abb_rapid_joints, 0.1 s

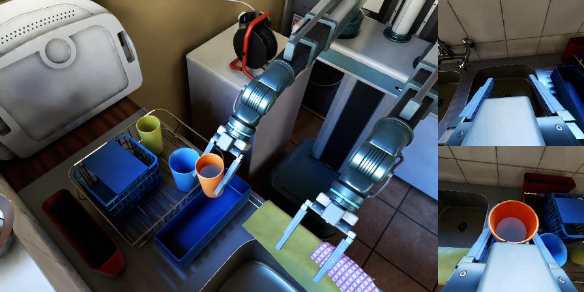R joints -7 83 87 -8 -45 11, 789 -102 1087, 72 -1 -70, -1 -100 1, 63. L joints 0 56 104 0 -34 0, 808 170 1118, 83 0 -56, 0 -100 0, 80. Torso joints 764. Camera 1053 169 1740, -45 -40 -80, -68 74 1
T_ROB_R: MoveAbsJ [-7.1,83.0,87.1,-8.3,-44.5,11.0], vmax, fine, tool0;
T_ROB_R: g_MoveTo 63.3;
T_ROB_L: MoveAbsJ [0.0,55.5,103.6,0.0,-34.1,-0.2], vmax, fine, tool0;
T_ROB_L: g_MoveTo 80.0;
Set_torso [763.9];

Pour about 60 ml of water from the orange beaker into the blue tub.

T_ROB_R: MoveAbsJ [-6.7,96.7,100.7,-6.1,-54.0,9.5], vmax, fine, tool0;
T_ROB_R: g_MoveTo 53.6;
